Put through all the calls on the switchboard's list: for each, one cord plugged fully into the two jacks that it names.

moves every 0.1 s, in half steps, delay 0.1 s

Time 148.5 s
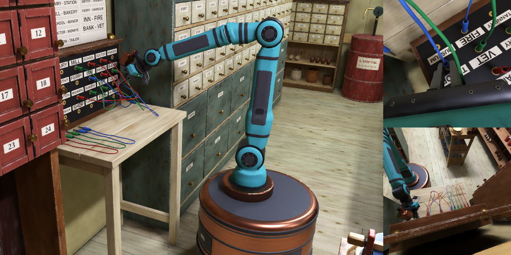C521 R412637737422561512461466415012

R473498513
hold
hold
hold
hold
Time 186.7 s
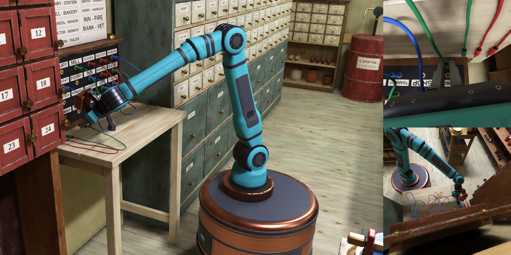C521 R389658647435563542463522410012

R466484523
R477490517
hold
hold
hold
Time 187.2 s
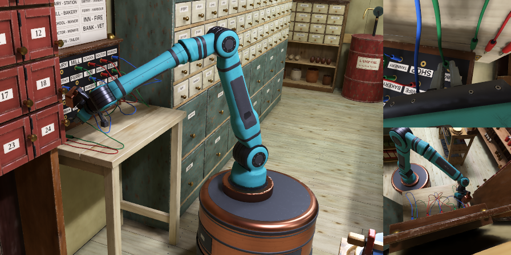C521 R383654651440560553462537415012

hold
hold
hold
R490496507
R479496512
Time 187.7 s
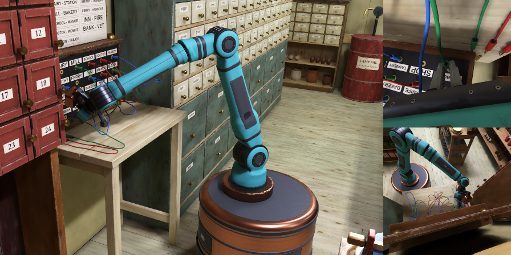C521 R383654651440560553462537415012

R470496516
R466496517
R466496517
R464496518
R464498518
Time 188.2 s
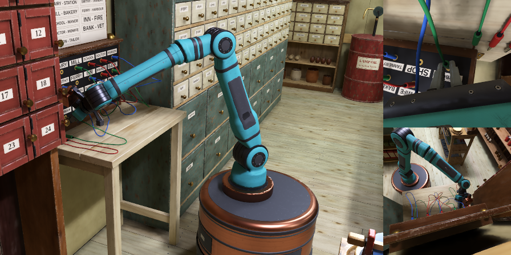C521 R378654653440560553462537415012

R466498517
R472498515
R473496514
hold
hold
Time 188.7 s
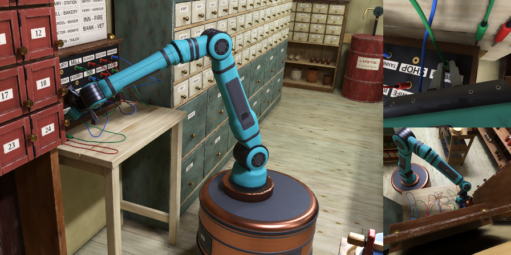C521 R373654655441561554462538416013

hold
R497498503
R501498502502498504515
R503498501
hold
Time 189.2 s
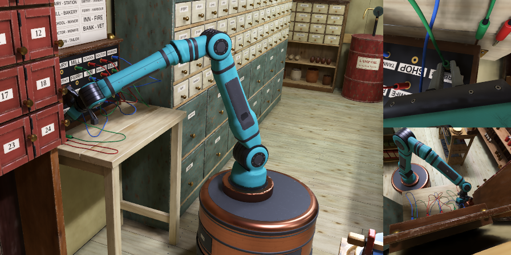C521 R372654656441560554462538416027

hold
R508492499
R525492491
R546488479
R570474466498500501500
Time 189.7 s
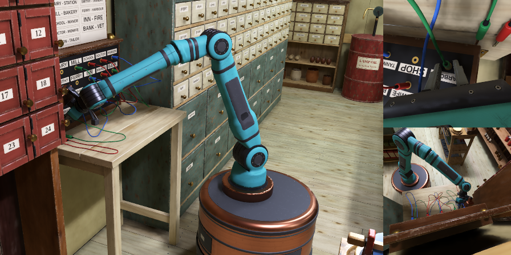C521 R374654655440559554462538416027

R581460455496500502489
R565458435489498505500
R542470418481496506482
R514500404468494512500
R498528407461492515500
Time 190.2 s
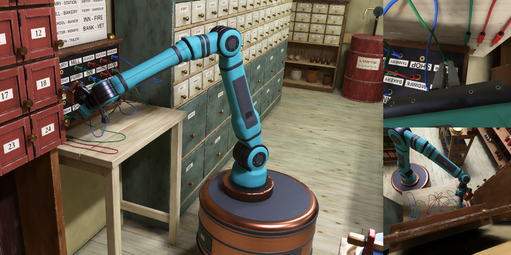C521 R385648644438561549462532413007

R495560433457492516500
R499578466461492516500
R500576496469494513500
R504560516476496510500
R504534520
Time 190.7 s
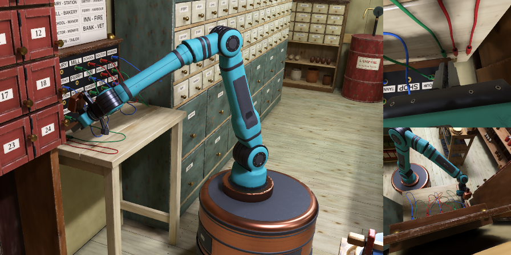C521 R384661634429564530464504407007

R505514518491498504500
hold
hold
R501498504
hold
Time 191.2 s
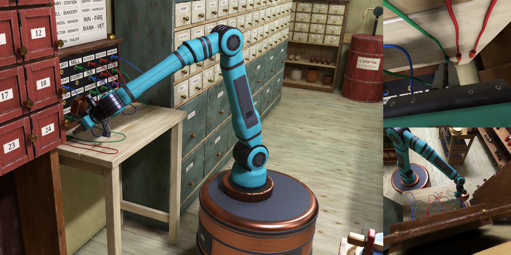C521 R385663636428564527465500406007

hold
hold
R489504506500500500514
R476510509500502500520
R466518513
R464520513
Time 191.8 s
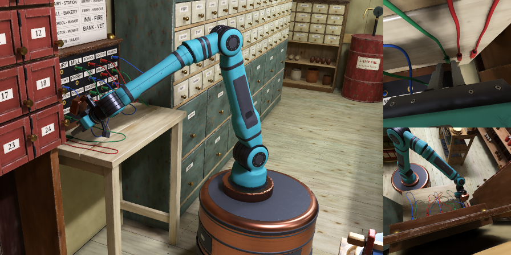C521 R383664637428564527465500406027

R470518511
R478516509
R485512506
R491506505
hold
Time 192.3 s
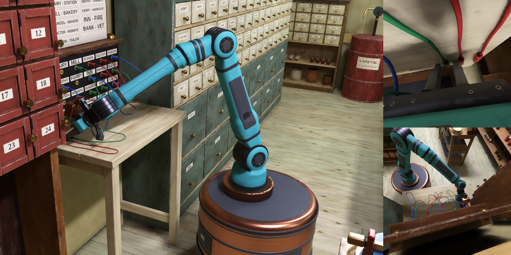C521 R377669639428564527464500407027

hold
R501498502
R501498502500500500473
hold
hold
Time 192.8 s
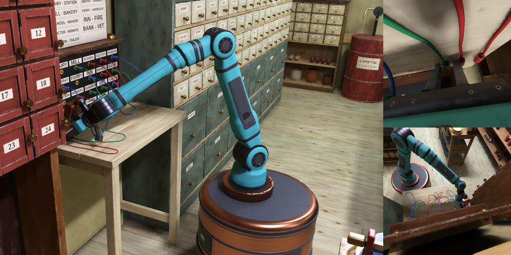C521 R377669639428564527464500407017

R503496501
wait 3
R521484494
R542472486
R558462478
R561458475
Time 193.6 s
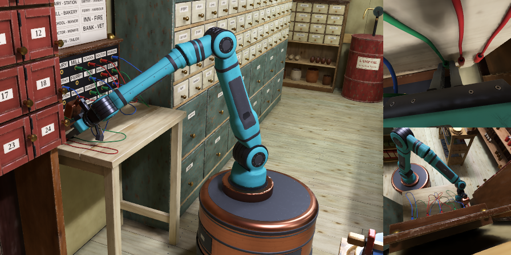C521 R380667638428564528464500407013

R542462471502502499500
R523462472506502498500
R508446477509502496500
R504424488513502495500
R504392499515502494500
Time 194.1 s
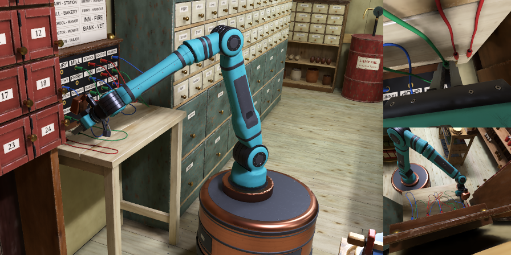C521 R386660633429564530464503407013

R504370505517504493500
R506356509519504493500
R507352512520504492500
R511352521522504491500
R518358534520504492500
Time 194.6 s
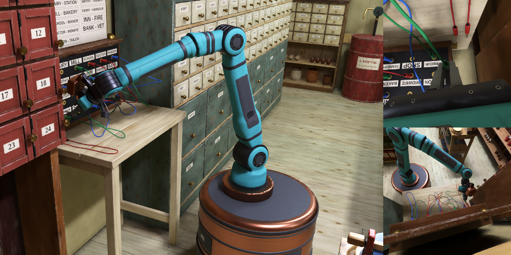C521 R386638634433564538462515409013

R528378558520504492500
R538406579518504492500
R549442603517504493500
R553472617515504495500
R552502619512502497500
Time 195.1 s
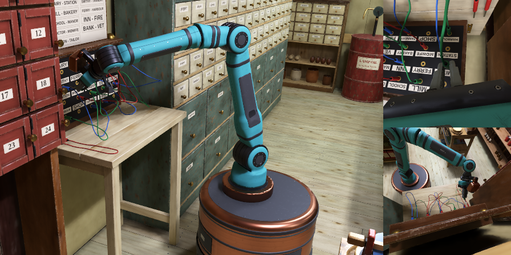C521 R391616645438562548461528412013

R544520609
R522530598505502498500
R500530583
R479522565
R470512545500500500500
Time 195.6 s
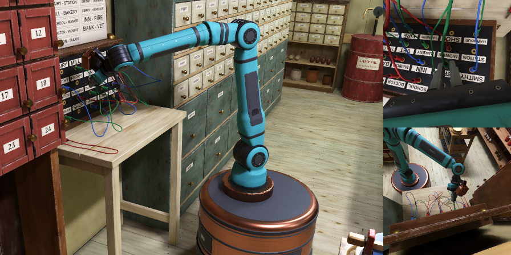C521 R398619665439560552461534414013

R473502528
R481496515
R491496509
hold
hold
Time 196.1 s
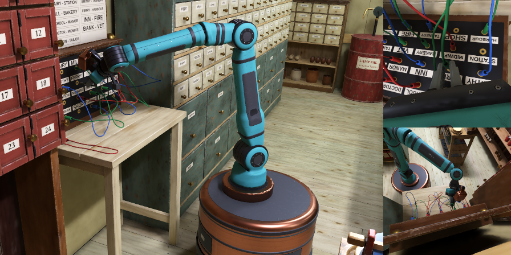C521 R393621671439560552461534415013

hold
hold
hold
hold
R492496506
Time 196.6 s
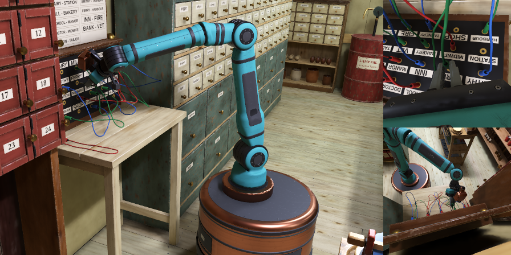C521 R392621671439560552461534414013

R481496511
R470498516
R466498518
R466496518
R467496519
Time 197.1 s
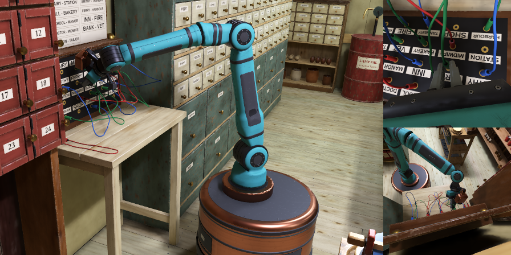C521 R388621673439560552461534415013

R466496518
R466496518
R472496515
R472496515
hold
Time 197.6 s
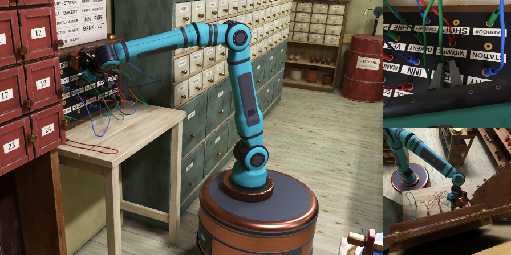C521 R384621675441562552461534415013

hold
hold
hold
hold
R497496503
R501496502502498504514
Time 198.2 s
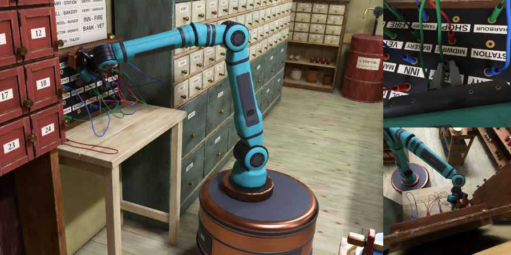C521 R382621676440561552461534415013

hold
hold
R506496499
R510494498
R524494491
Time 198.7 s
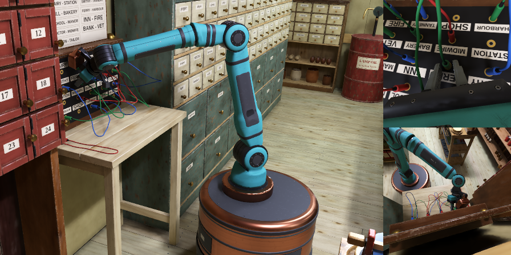C521 R381621676439560552461535415026

R546488481
R572474470
R585462459498500501487
R575460442496500500500
R553466423494498501490
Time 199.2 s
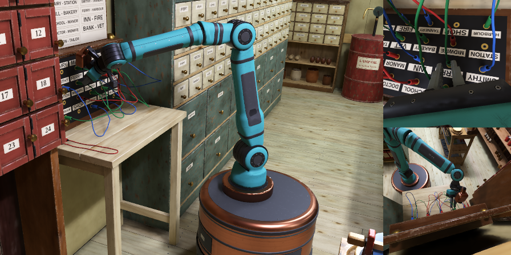C521 R392618671439560552461534414013

R517482398490496502500
R487494379486494504500
R462506370484494507500
R450520369482494508500
R453548383482492508500
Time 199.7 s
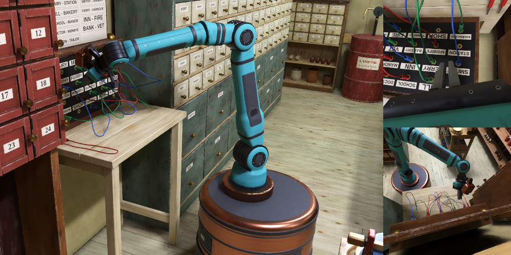C521 R391616648436562544463526411007

R459578402482492508504
R470606426481492508500
R476626445481492507507
R481636462481492507500
R488642473481492507506
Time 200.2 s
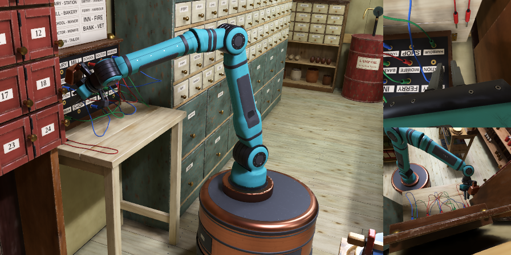C521 R385633634431564535466514407018

R491638480481492507500
R492630484483494506500
R494606487487494504500
R497582490489496504500
R500548494
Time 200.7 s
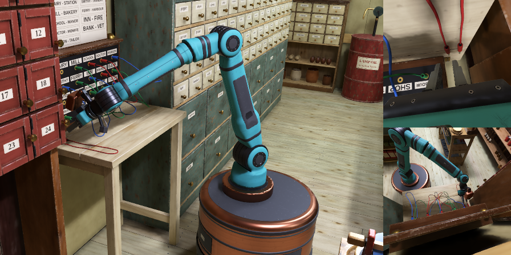C521 R382658630427564525470503405024

R501528497494498502503
hold
hold
hold
hold
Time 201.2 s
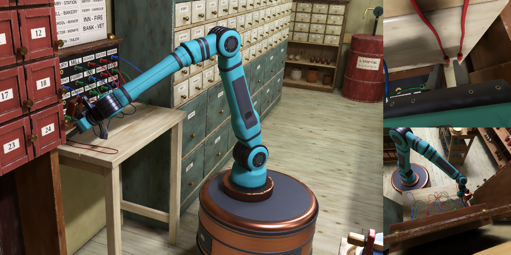C521 R382664629426564522471500404027

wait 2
R489504505
R476512509500502500500
R466518512
R464522513
R470518511500502500500
R476516510
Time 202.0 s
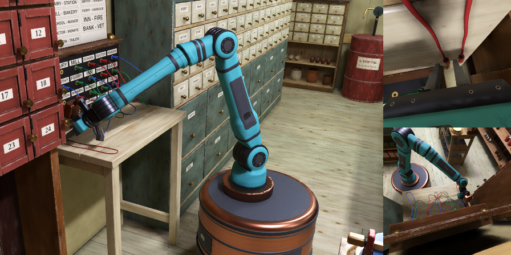C521 R377667631427564523470500405027

R483512507
R491506505
R497500503
hold
R501498502500500500473
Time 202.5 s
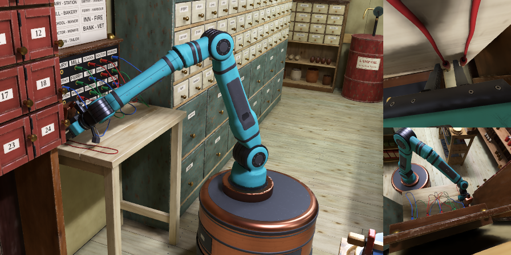C521 R374669632427564523469500405027

hold
hold
hold
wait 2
R520486496
R539472490
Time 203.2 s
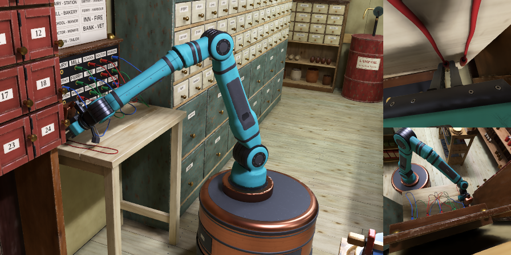C521 R374669632427564523469500405012

R558446485504500499500
R567422487510502497500
R554400497518506492500
R538384509528510489500
R526378521534514487500
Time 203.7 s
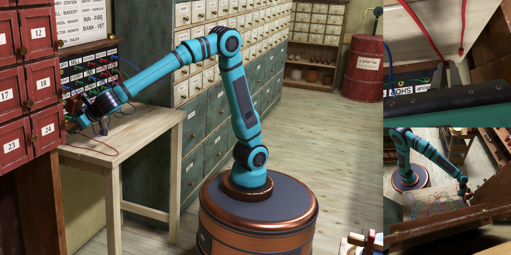C521 R383657630429564528468506405012

R520382533535514486500
R526402554532512488500
R528430577528510489500
R515460591523508493500
R497480592517506495500
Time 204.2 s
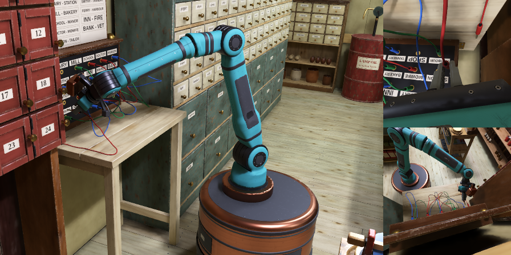C521 R388639639437562547463528412012

R479492572
R472496550
R477496528
R484496514
R493496508
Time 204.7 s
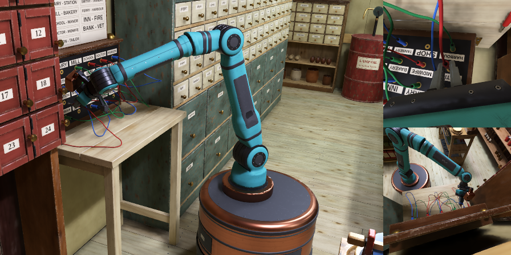C521 R384638650439561551461534414012

hold
hold
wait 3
R492496506
R481496511
R470496516
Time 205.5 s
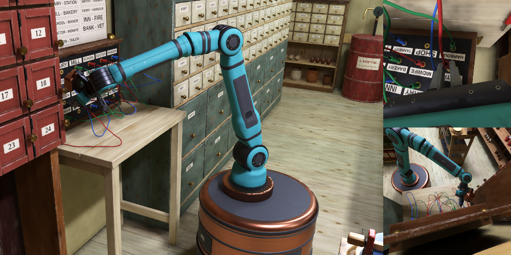C521 R383638651439560552461534414012

R466498517
R464496518
R464496518
R466496518
R468496517
